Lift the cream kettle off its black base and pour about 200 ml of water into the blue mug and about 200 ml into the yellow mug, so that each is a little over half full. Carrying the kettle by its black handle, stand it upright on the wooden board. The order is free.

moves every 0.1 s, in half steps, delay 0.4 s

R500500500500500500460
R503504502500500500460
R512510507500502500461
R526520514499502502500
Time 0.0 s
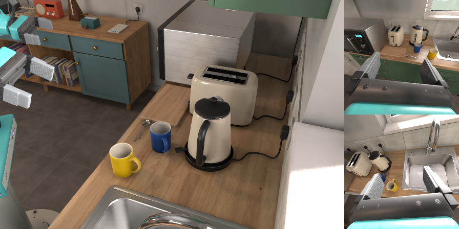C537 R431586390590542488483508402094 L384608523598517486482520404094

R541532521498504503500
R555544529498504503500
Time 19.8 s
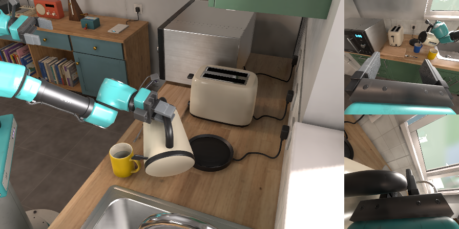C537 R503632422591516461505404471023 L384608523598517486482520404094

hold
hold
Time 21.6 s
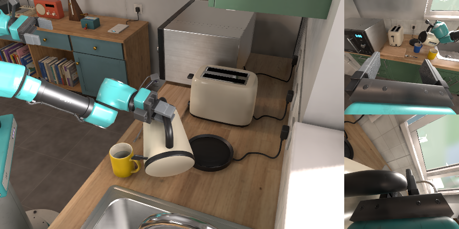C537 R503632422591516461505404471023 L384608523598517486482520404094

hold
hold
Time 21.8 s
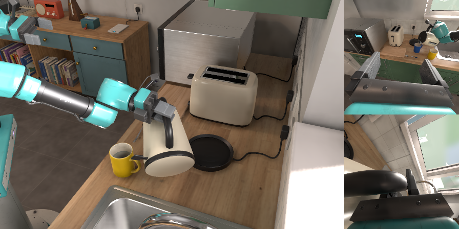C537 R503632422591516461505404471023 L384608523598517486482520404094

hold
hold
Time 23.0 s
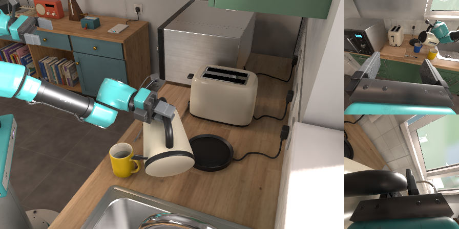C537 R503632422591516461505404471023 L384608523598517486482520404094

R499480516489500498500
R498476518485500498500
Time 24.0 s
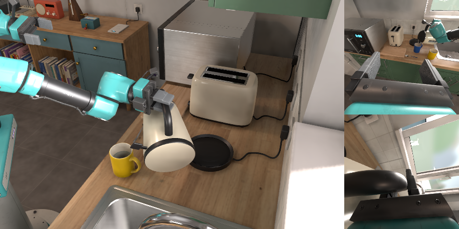C537 R502626429591506459501401488023 L384608523598517486482520404094

R500488512489500498500
R498490511491500499500
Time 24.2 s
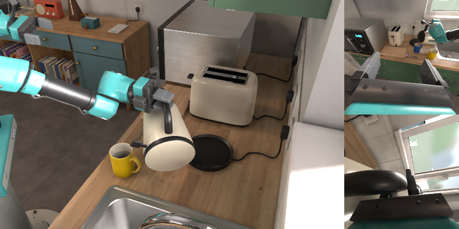C537 R502625431591505459502400491023 L384608523598517486482520404094

R497490512491500499500
R497488512489500498500
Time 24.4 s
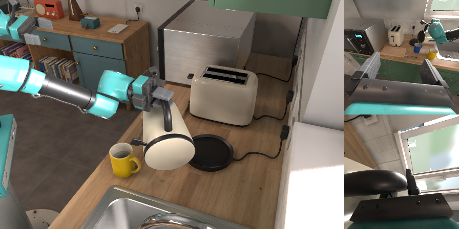C537 R502624432591503459501400494023 L384608523598517486482520404094

R499490513489500498500
R497490512491500499500
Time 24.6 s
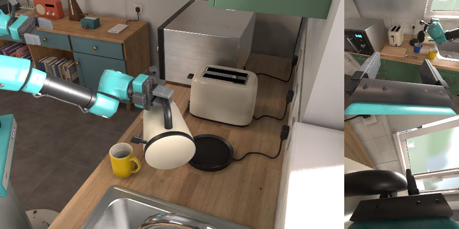C537 R502624433591502459501400496023 L384608523598517486482520404094

R499490513492500497500
R497488512490500496500
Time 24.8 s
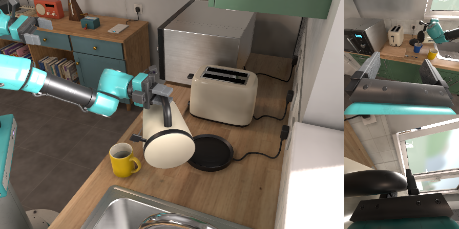C537 R501623434591501459501400499023 L384608523598517486482520404094

R498490511489500498500
R498490511491500499500
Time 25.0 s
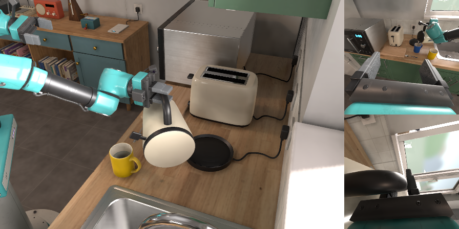C537 R501623436591499459500400502023 L384608523598517486482520404094

hold
R499496502496500500500
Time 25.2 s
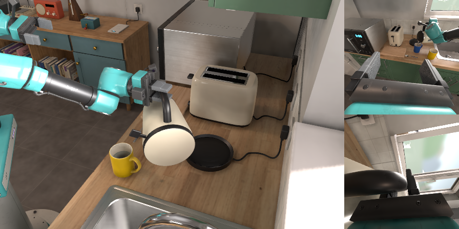C537 R501622437591498459499400504023 L384608523598517486482520404094

R500496500
hold
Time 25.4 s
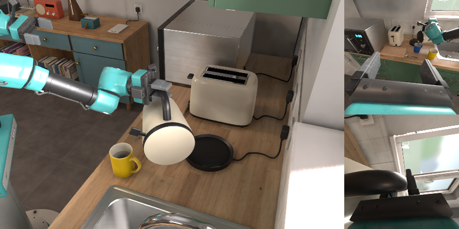C537 R501621439591496459499400507023 L384608523598517486482520404094

hold
hold
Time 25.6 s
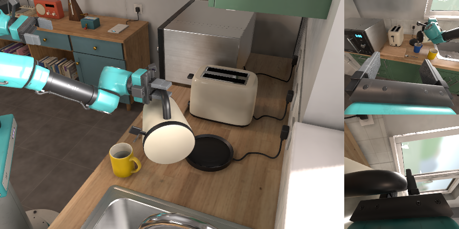C537 R501621439591496459499400507023 L384608523598517486482520404094

hold
hold
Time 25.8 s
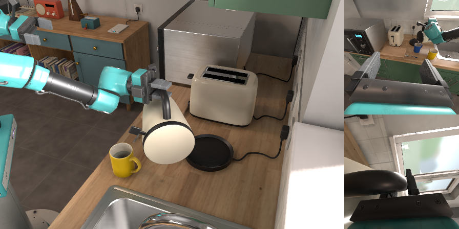C537 R501621439591496459499400508023 L384608523598517486482520404094

hold
hold
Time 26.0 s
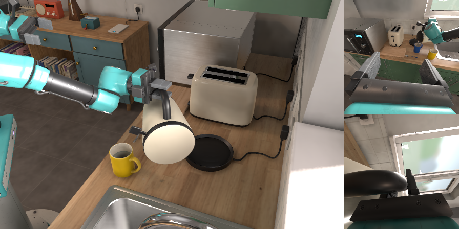C537 R501621439591496459499400508023 L384608523598517486482520404094

hold
hold
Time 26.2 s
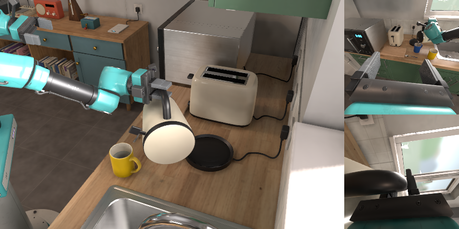C537 R501621439591496459499400508023 L384608523598517486482520404094

hold
hold
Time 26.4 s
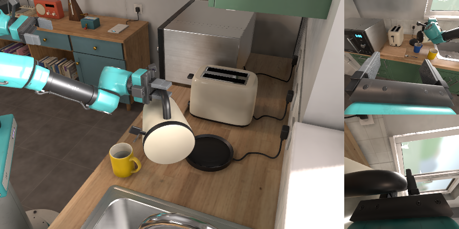C537 R501621439591496459499400508023 L384608523598517486482520404094

hold
hold
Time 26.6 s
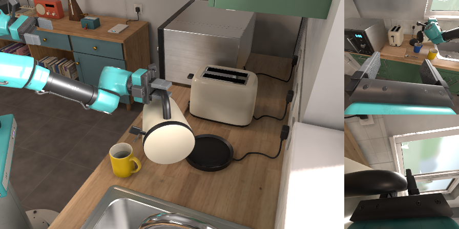C537 R501621439591496459499400508023 L384608523598517486482520404094

hold
hold
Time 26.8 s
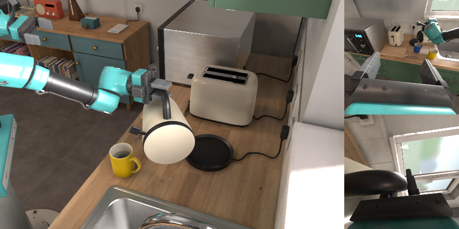C537 R501621439591496459499400508023 L384608523598517486482520404094

R499498494500500500500
R501502487504500500500
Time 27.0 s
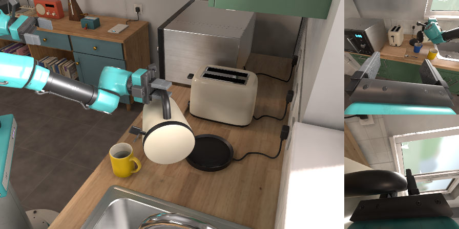C537 R501621439591496459499400508023 L384608523598517486482520404094

R504508474511500502500
R504514463517500503500
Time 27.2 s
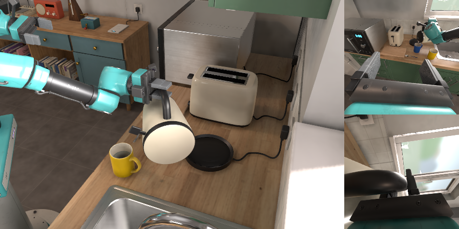C537 R501621439591496459499400508023 L384608523598517486482520404094

R505512454524500503500
R506506457528500504500
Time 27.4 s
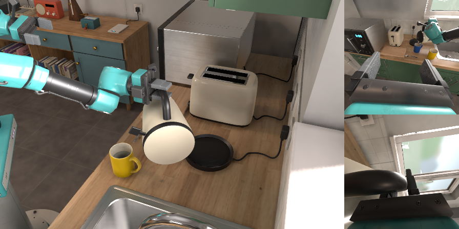C537 R501621438591497459499400505023 L384608523598517486482520404094

R503484476532500506500
R501462503532500506500
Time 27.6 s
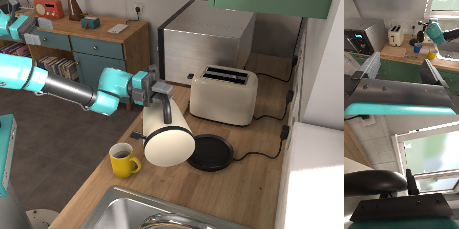C537 R501623435591500459500400499023 L384608523598517486482520404094

R497452524532500506500
R499460532533500504500
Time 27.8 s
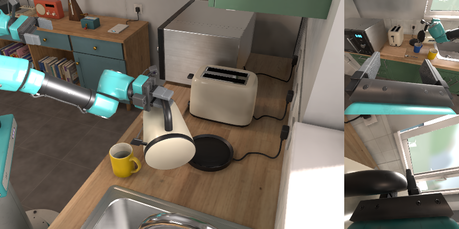C537 R503625429591508460502401485023 L384608523598517486482520404094

R497464538534500502500
R499474544533500504500
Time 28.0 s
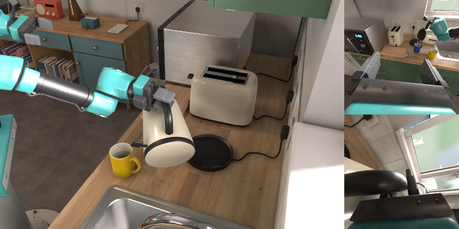C537 R503621429591516462505404471023 L384608523598517486482520404094

R495486549533500504500
R495498553535500505500
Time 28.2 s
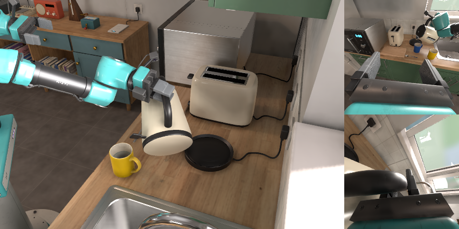C537 R502618431590522464507408462023 L384608523598517486482520404094

R491512556535500505500
R487526558535500505500
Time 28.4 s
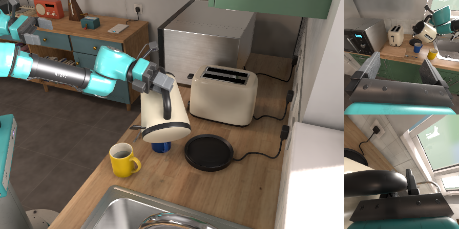C537 R502614437590530468509416447023 L384608523598517486482520404094

R484544563535500505500
R485556566536500506500
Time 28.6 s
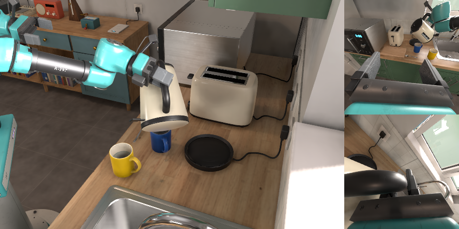C537 R501614441589535471511421439023 L384608523598517486482520404094

R484568570536500506500
R487572570536500506500
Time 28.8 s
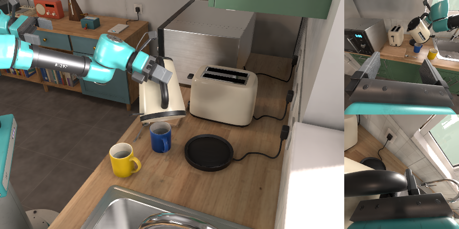C537 R500617449588541477513433427023 L384608523598517486482520404094

R494580570535500508500
R501578567533500507500
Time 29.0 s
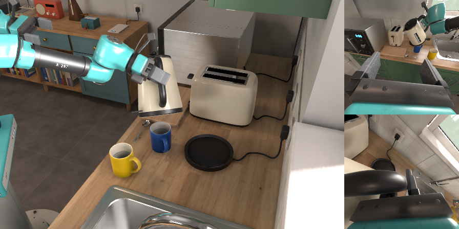C537 R498624456587546483514443419023 L384608523598517486482520404094

R510578567535500505500
R518576566533500504500
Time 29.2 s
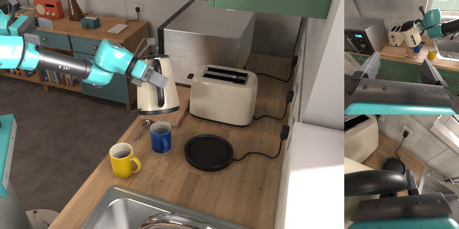C537 R497630462587548488514452414023 L384608523598517486482520404094

R524568555527502505500
R524560548525502506500
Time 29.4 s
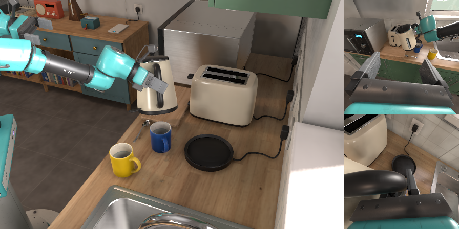C537 R497641471585552495515466407023 L384608523598517486482520404094

R522550537521500504500
R515542526516500501500
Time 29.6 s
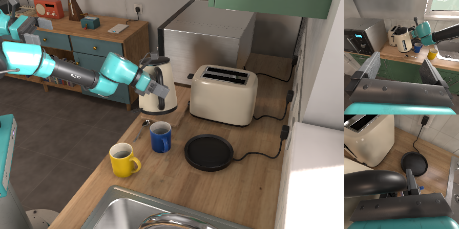C537 R499650479584553501516477404023 L384608523598517486482520404094

R509530513512500500500
R503520507
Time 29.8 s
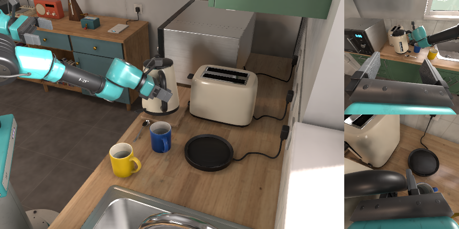C537 R501655483584555503515482403023 L384608523598517486482520404094

R501506503508500503500
R499500502
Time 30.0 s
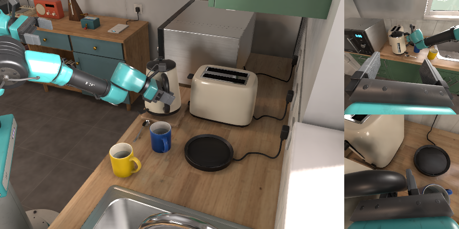C537 R503661487583555506515488402023 L384608523598517486482520404094

hold
hold
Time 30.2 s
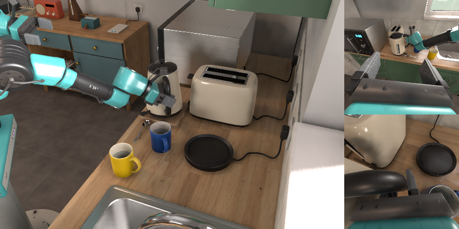C537 R504665488583555507515489402023 L384608523598517486482520404094

R499494502509500501500
R499496502511500502500
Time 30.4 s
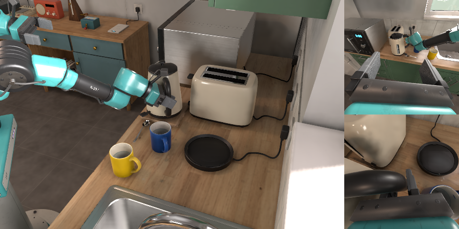C537 R504666488583555507515490402023 L384608523598517486482520404094

hold
R500496500509500501500
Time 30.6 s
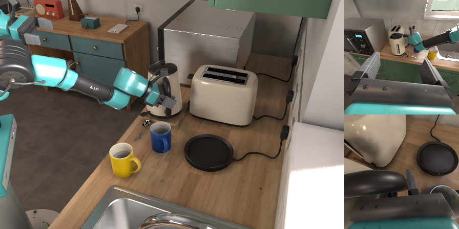C537 R504666488583555507515490402023 L384608523598517486482520404094

hold
R498494499509500501500
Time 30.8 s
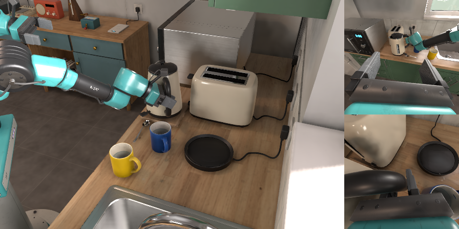C537 R504666488583556508515492401023 L384608523598517486482520404094

hold
hold
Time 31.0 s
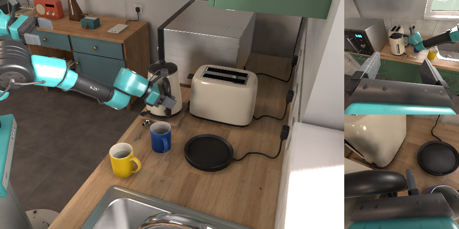C537 R504666488583556508515492401023 L384608523598517486482520404094

R499496502
R499496502508500503500
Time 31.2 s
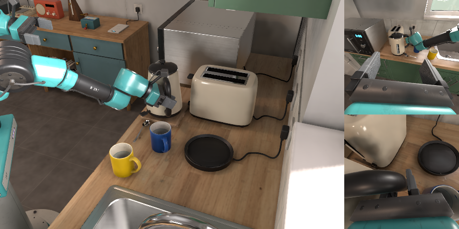C537 R504666488583555509515493401023 L384608523598517486482520404094

hold
hold
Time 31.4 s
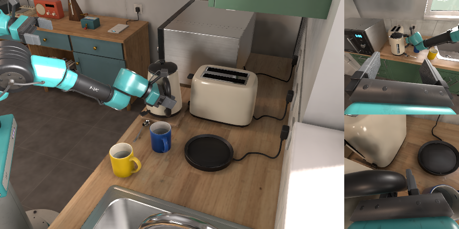C537 R504666488583555509515493401023 L384608523598517486482520404094

hold
hold
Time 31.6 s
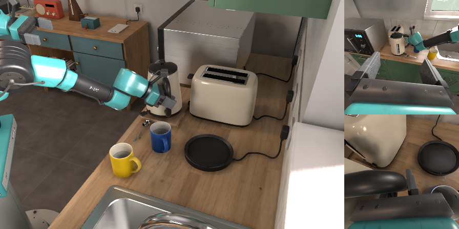C537 R504666488583556509515494401023 L384608523598517486482520404094

hold
hold
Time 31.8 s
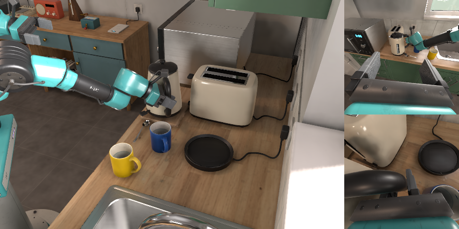C537 R504666488582556509515494401023 L384608523598517486482520404094

R499500502
R499504502
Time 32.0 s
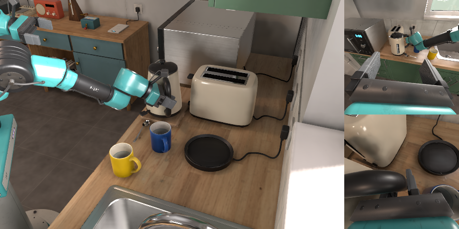C537 R504666488582556509515494401023 L384608523598517486482520404094

R500508500
R498508499
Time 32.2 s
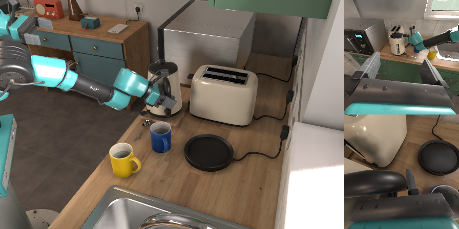C537 R504666488582556509515494401023 L384608523598517486482520404094

R497508501
R499508502
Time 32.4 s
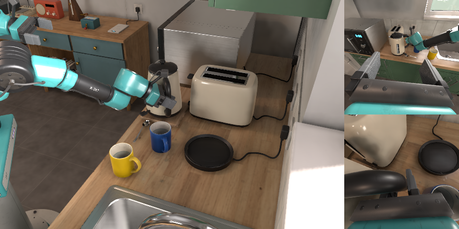C537 R504666488582556509515494401023 L384608523598517486482520404094

R499496502506500501500
hold
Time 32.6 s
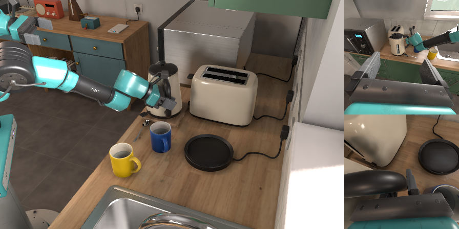C537 R504668488583556509515494401023 L384608523598517486482520404094

hold
hold
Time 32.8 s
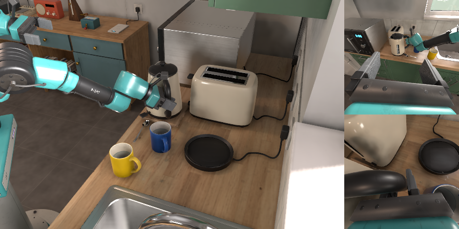C537 R504668488583556510515495401023 L384608523598517486482520404094

hold
hold
